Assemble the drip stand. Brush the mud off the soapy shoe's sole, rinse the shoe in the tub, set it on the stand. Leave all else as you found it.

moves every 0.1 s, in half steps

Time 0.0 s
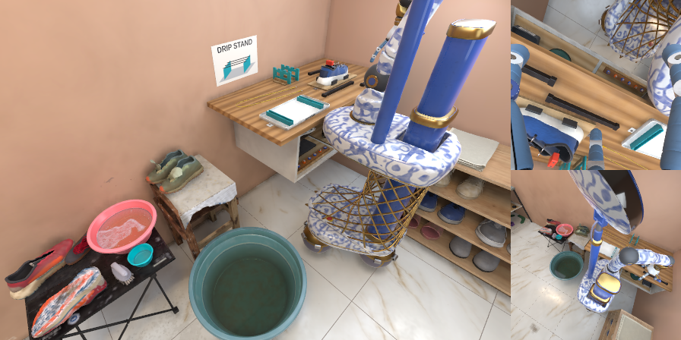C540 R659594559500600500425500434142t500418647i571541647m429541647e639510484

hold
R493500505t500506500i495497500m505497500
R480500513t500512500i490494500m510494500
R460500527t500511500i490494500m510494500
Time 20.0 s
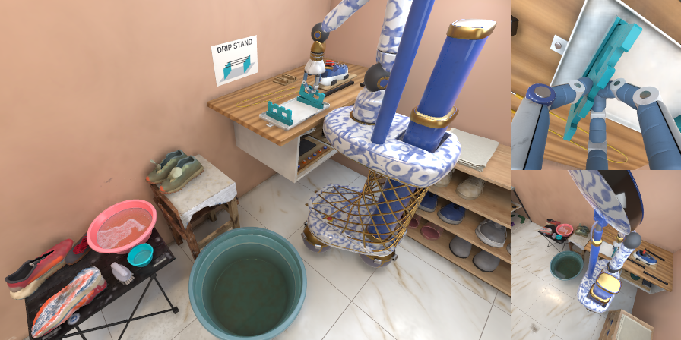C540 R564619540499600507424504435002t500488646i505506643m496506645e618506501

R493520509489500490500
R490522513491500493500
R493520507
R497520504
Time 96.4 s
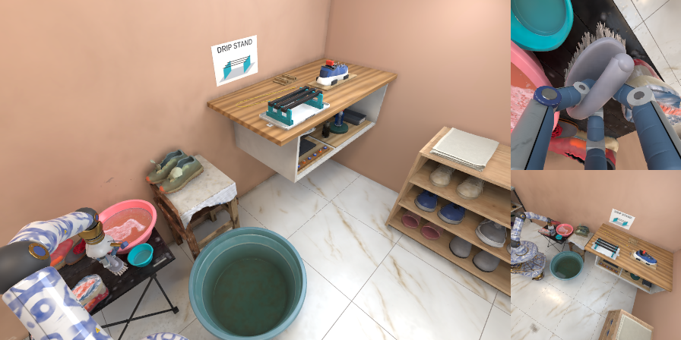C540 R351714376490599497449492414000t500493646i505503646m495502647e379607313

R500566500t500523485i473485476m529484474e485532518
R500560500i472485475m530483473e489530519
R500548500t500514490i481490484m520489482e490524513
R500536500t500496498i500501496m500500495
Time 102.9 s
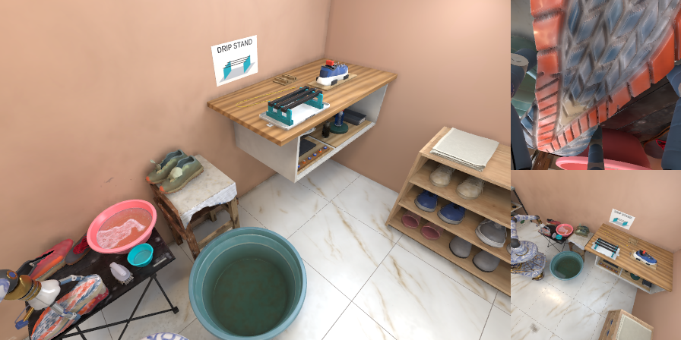C540 R322728348521596518433501574129t500427647i561535647m437537647e350637272

R506512501i499500500m503498499
R506512501t500503499i501500500
R506512499t500503499m503498499
R504512499t500503500m504498500
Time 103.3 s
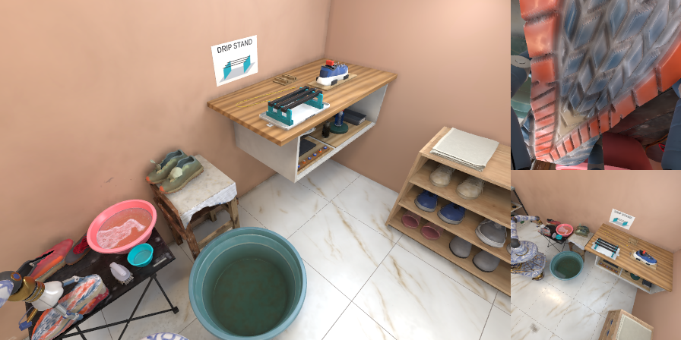C540 R323731348521596518433501574122t500431646i560535647m441534646e350637272

R504510499t500504500m505497500
R504506501m505497500
Rt500503500m505497500
Rt500502500m505497500
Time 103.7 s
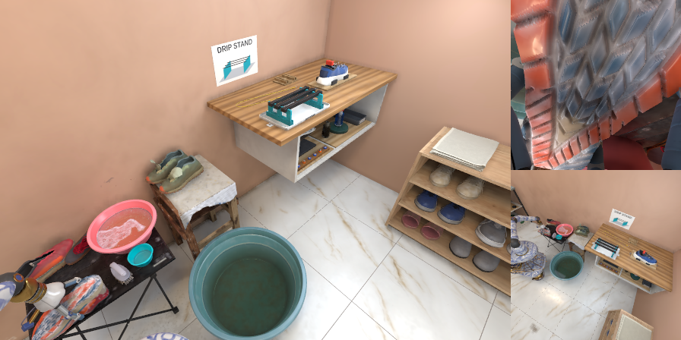C540 R324732348521596518433501574114t500435646i560535647m447531646e349638272

Rt500502500m505497500
R500500498t500503500m505497500
Rt500503500m505497500
R500500500t500498500m505497500
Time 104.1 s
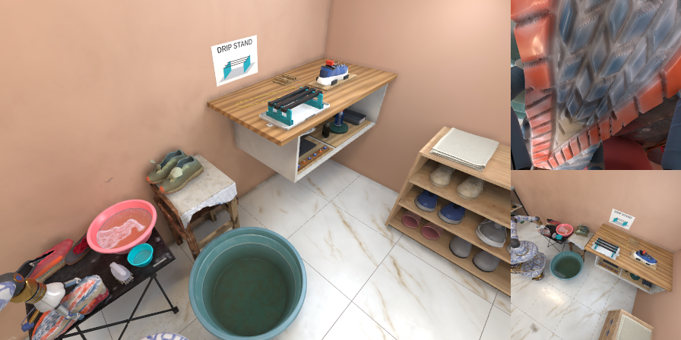C540 R324732348521596518433501574110t500437646i560535647m452528646e349638272

Rm505497500
Rm505497500
Rm505497500
Rm504497500
Rm504497500
Rm504497500
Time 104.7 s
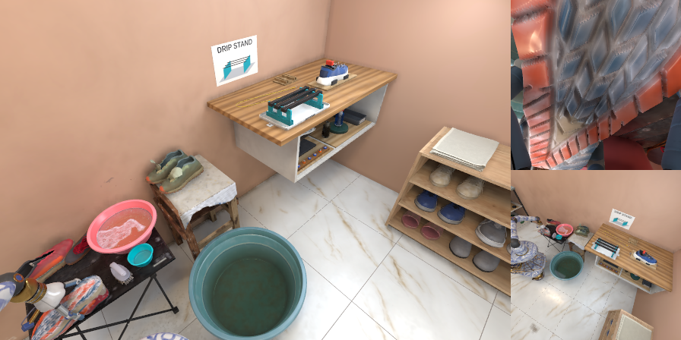C540 R324732348521596518433501574106t500434646i560535647m459524646e349638272

Rm504497500
Rm504497500
Rm504497500
Rm504497500
Rm504497500
Rt500511500i492496501m505496499
Rt500523500i477487502m517489495
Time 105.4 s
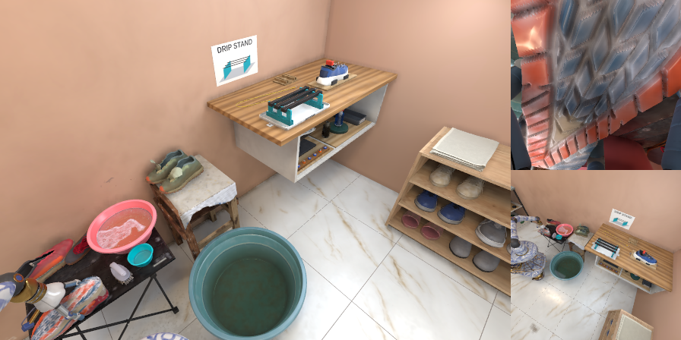C540 R324732348521596518433501574101t500434646i560535647m465521646e349638272

R500500500t500532497i465480498m528483488
Rt500533497i470480497m529479486
Rt500539493i480485494m527473484
Rt500540492i493491497m519469487
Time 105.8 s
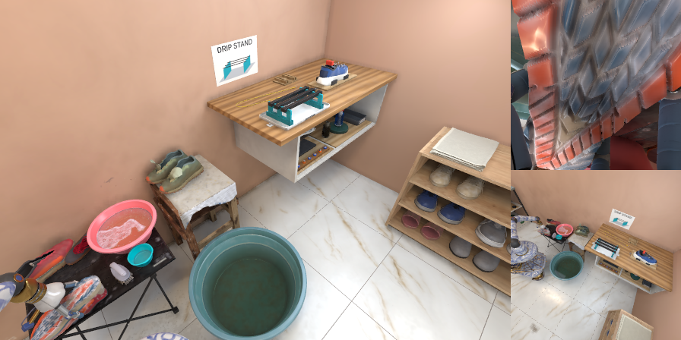C540 R324732348521596518433501574064t500443646i530520646m484522642e349638272

R500496500t500536493m513468488
R500490500t500534494m510466488
R500476500i496493498m509465487
R502460500500502502500i497494498m509464487
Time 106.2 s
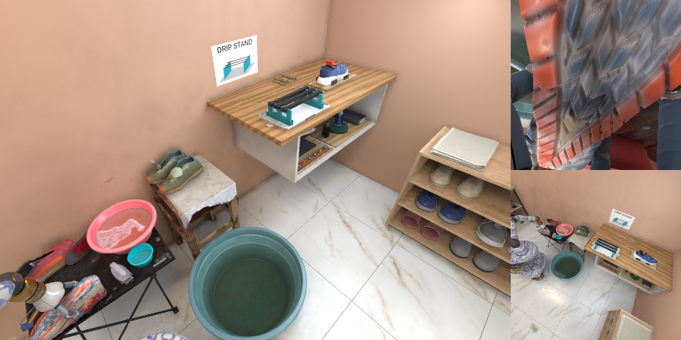C540 R324730348521596518433501574061t500445646i530519646m485521643e350637272

R502436500500506502500i498495499m509463486
R508414501501512504500e514454490
R520402505501514504500e518448488
R537404511501516504500i499494499e522444491
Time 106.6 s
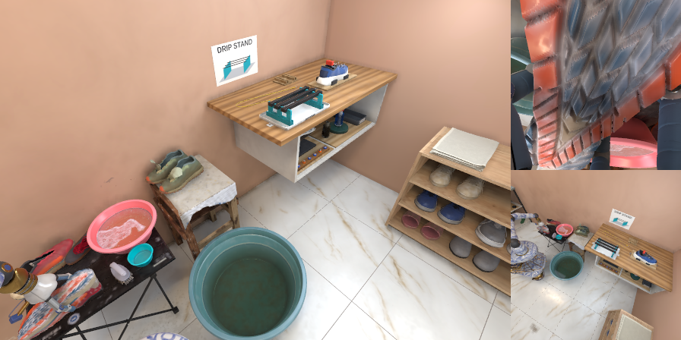C540 R326715348520596518438498579062t500445646i530519646m485521643e353628269

R562420519501518504500e525444495
R583442524501518504500e527446498
R599468528501516504500i500494499e524454503
R607486529501518504500e521462511
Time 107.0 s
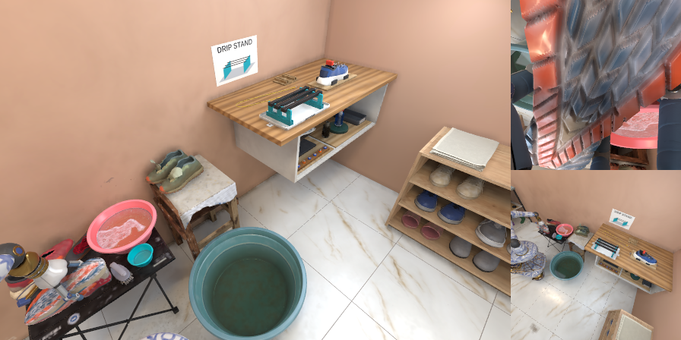C540 R342702353518597517449495586062t500445646i530519646m485521643e358616269

R609500530501518504500e520470519
R611504530501518504500e519474525
R611504530501516504500i501494499
R611504530501516504500
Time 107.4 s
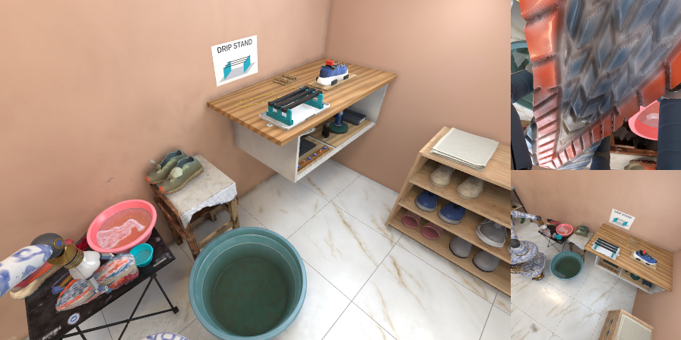C540 R364703359516597516460492591062t500445646i531519646m485521643e362610274

R611506532502518502500
R611506532502518502500e518484547
R609504532501518504500i501493499m508464486e521486551
R609504530503518505500e526484556
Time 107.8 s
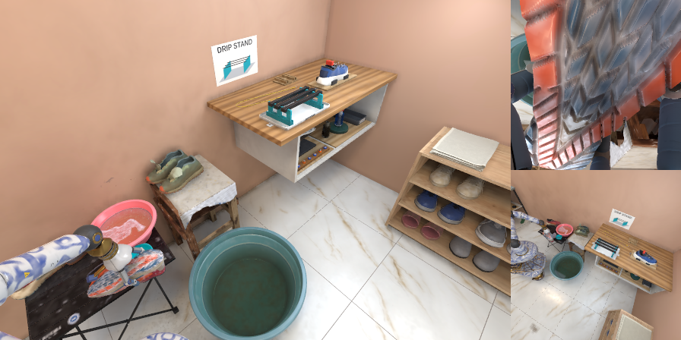C540 R387704366515598515472489595062t500445646i532519646m485521643e367605284

R611506530503518505500e532484561
R611508530501516504500e535488568
R609514530501516504500e538494572
R607520529501518504500t499533494i502493499e540500576
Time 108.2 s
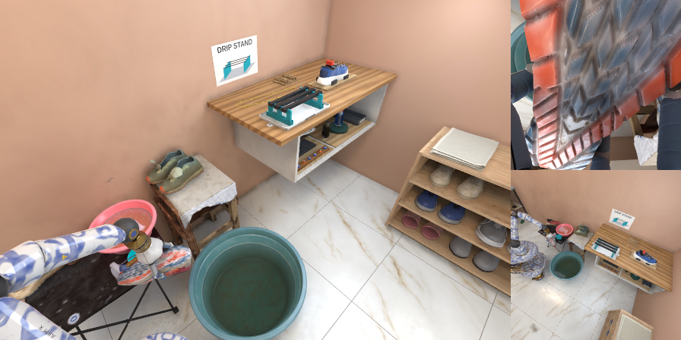C540 R410707372513598515484487598062t500445646i532519646m486520643e374603298

R603530529503518505500e543508581
R599542528503516505500
R595552526501516504500
R591558525501518504500
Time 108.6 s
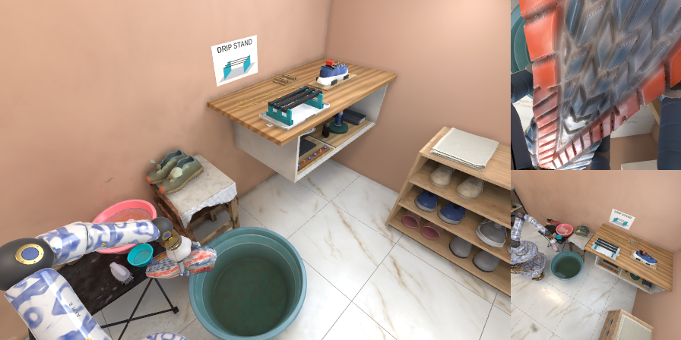C540 R431716378511598515497485599063t500445646i534518646m486520643e384605316

R587564525503518505500e553542584
R584568522503516505500
R584572522501516504500
R581572524501516504500
